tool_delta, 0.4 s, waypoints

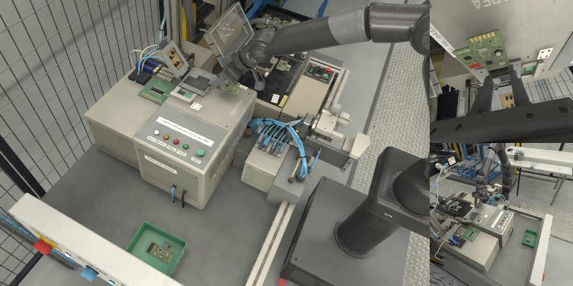R 58 742 797, -51 83 24, -42 0 -91, 31. Camera 1721, 5 81 59, 100 -6 0

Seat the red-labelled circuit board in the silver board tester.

R428500557503499504496
